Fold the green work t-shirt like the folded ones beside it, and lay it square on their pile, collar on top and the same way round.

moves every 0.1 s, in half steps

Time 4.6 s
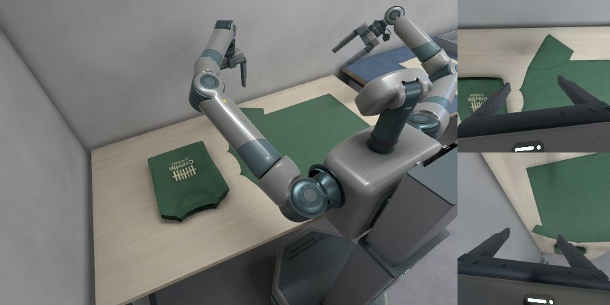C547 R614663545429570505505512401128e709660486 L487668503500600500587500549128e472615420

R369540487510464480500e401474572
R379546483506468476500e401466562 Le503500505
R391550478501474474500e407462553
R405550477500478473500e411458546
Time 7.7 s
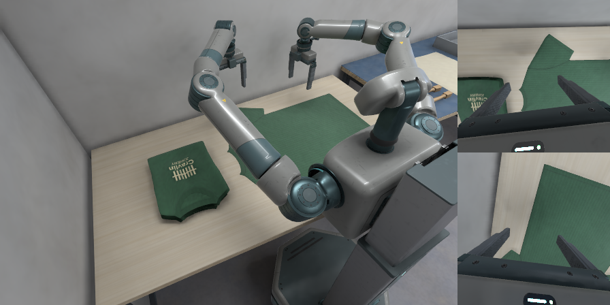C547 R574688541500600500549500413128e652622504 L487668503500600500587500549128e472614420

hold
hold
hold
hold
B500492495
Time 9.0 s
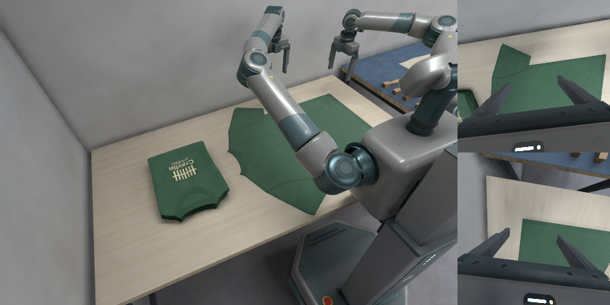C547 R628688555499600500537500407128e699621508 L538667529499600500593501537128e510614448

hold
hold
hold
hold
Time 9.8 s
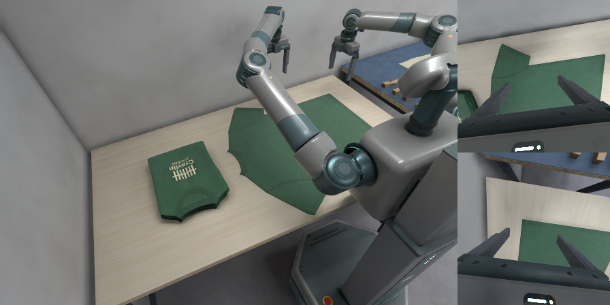C547 R628687554500600500537500407128e699621508 L536668529500600500593500537128e510614448

hold
R500498497
hold
hold
R499502499500500500460 L493502496500516500460
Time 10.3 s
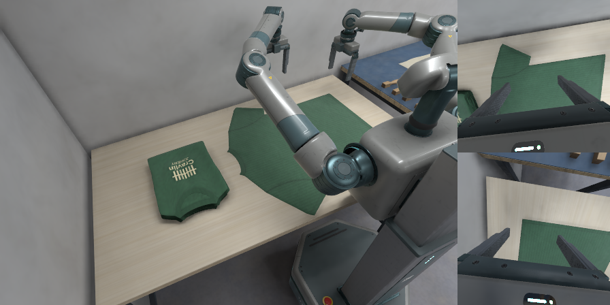C547 R627687554500600500537500407128e699621508 L536668528500600500593500536128e510614448

R497506500500500500460 L483506495500532500460
R497512503500500500460 L470512495500544500460
R496518504500500500460 L459518495500548500463
R495526506500500500466 L447524496500550500500
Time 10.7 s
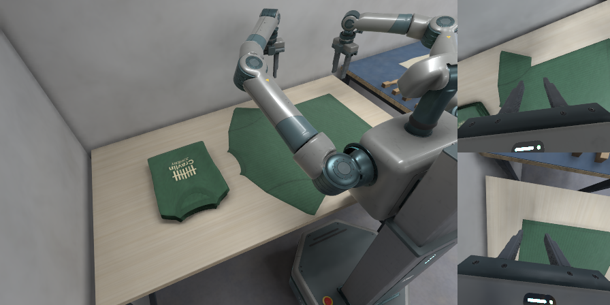C547 R627690555500600500537500407052e699623509 L532670528500600500599500514053e508616448

R495532506 L439532496500550500500
R495536509 L432538498500550500500
R495538509 L428542500500550500500e476530494
R495538509 L428546503500550500500e479534497
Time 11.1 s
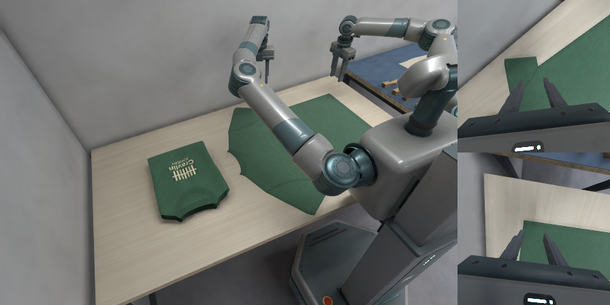C547 R626695557500600500537500407053e698626510 L522675528500600500599500489053e503621446

R496540507 L429548504500550500500
R496540507 L435554506501550501500
R496540507 L438558509501550501500
R496542507 L443562510501550501500
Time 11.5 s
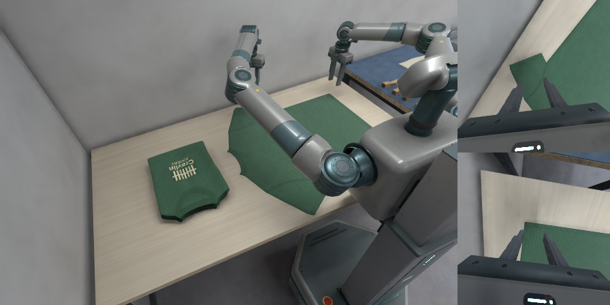C547 R625703558500600499537499407053e697629511 L510685530500600500591500458053e499627446

R496542504e489520506 L445566510500550500500
R496542504 L452568511500550500500
R497542503 L458572514500552500500
R497542503 L463574515501552501500
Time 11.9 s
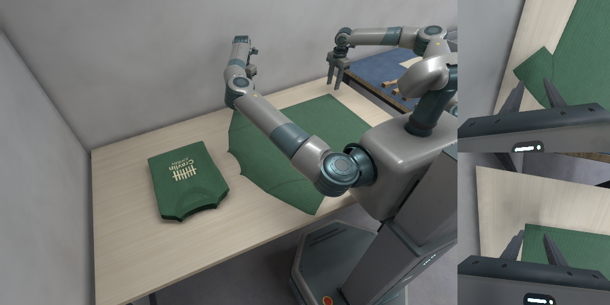C547 R625710559500600499537499407053e696632512 L502697533500600499576499434053e497635447

R497542503 L468576515501550501500e510548522
R499540501 L474578514501550501500e511548518
R499540501 L479580511501550499500e512548519
R500540500 L485580511501550499500
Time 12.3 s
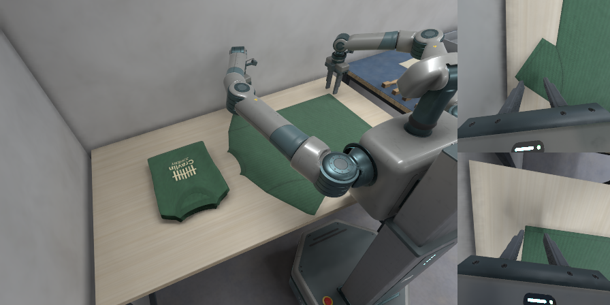C547 R625716560500600500537500407053e695636513 L498708535500600500557500418053e498642449

R500538500 L488578508500548500500
R499536499 L492570506501536501500
R499530499 L496560502
R499522499 L499544501
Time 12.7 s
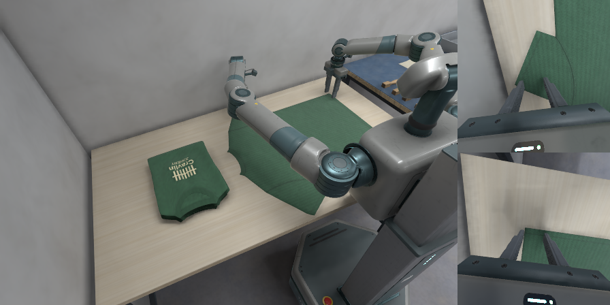C547 R624723560500600499537499407053e694640514 L497720537500600500538500407053e499649451

R500514497 L500534497
hold
R501504499
R501500499
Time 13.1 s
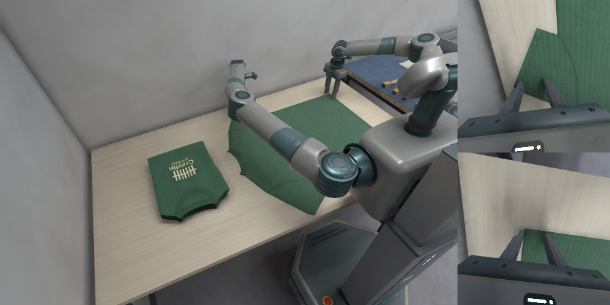C547 R624725560500600500537500407053e694641514 L497725537500600500537500407053e499652451

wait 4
L501498496
L503496494
hold
hold
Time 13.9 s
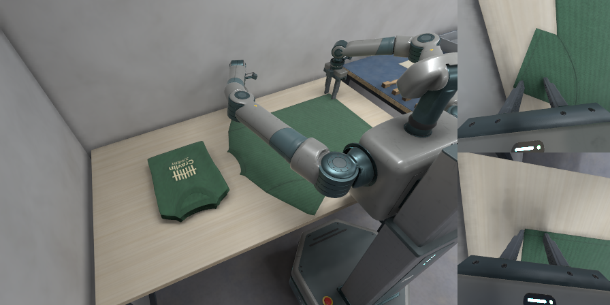C547 R624725561500600500537500407053e694641514 L497725536500600500537500407053e498652451

hold
L500498497
hold
R500498497 L500500497
R501504493503502500500 L503506497
R499508489 L504512498
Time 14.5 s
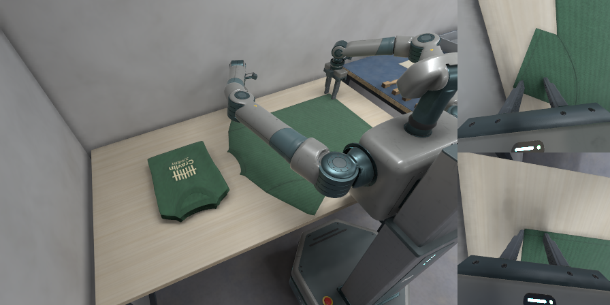C547 R624725560500600500537500407053e695641514 L497725536500600500537500407053e498652451

R501512487 L504516498
R502514489 L503516497
R502514491 L503516497
R503512494 L503514497
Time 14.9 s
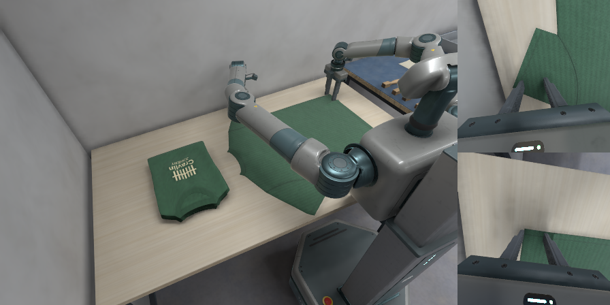C547 R624726559500600501536501407052e695641514 L497726536500600500537501407052e498653451

R501510496 L501510499
R501508496 L501508499
hold
R501506499 L503506497
R501504499
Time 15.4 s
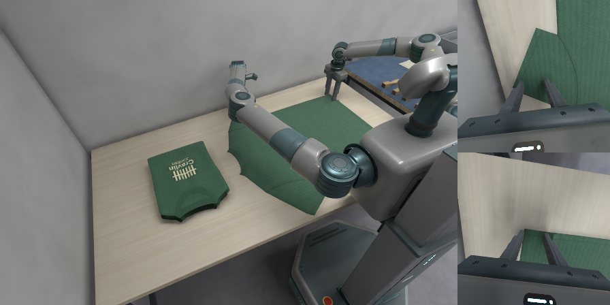C547 R624726559500600500536500407052e695641514 L497726536500600500537500407052e499653451

hold
L503504497
hold
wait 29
R501504499500500500497 L503504497500502500497
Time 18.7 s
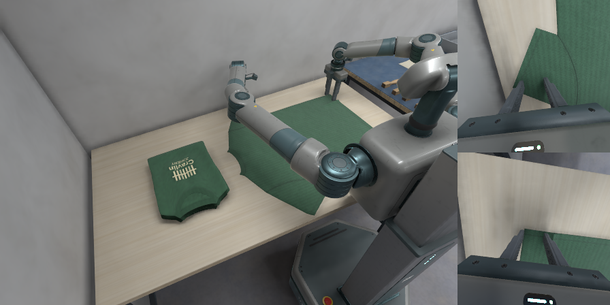C547 R624726559500600501536501407052e696641514 L497726536500600500537500407052e498653451

R503506494 L504506496
R504506493500500500497 L505506491500500500497
R505504488 L505504488
R505504488500500500497 L505506486499500499497
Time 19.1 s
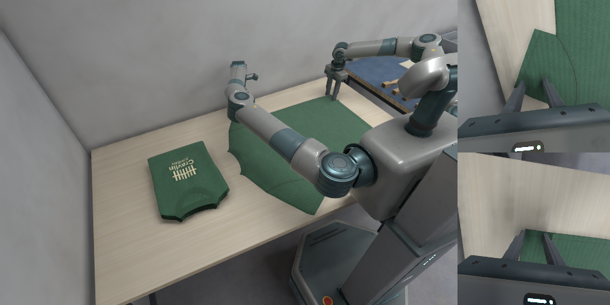C547 R625726558500600500536500407046e696641514 L497726536500600500537500407046e498653450

R506504487 L505506486
R506506487500500500497 L506504484499500499497
R505504486 L506504484500500500500
R505504486500500500497 L506506484500500500497
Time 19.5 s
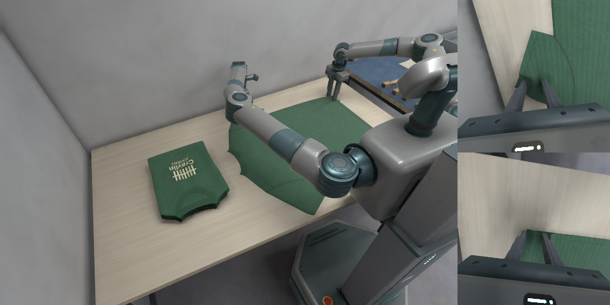C547 R625726556500600500536500407040e697641513 L498726534500600500537500407040e496652449

R506506484 L505506483
R506506487501500501497 L503506484500500500497
R505504488 L502506486
R504506493500500500497 L502506491499500499497
